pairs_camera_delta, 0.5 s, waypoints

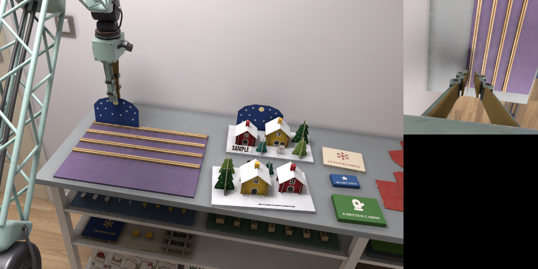R -350 -160 1413, -5 82 57, -15 56 -82, 22. Camera 857, 5 -82 -57

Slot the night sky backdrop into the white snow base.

position x=-2 y=+24 z=+16 rotation rx=+0.1 ry=+0.0 rz=+0.0
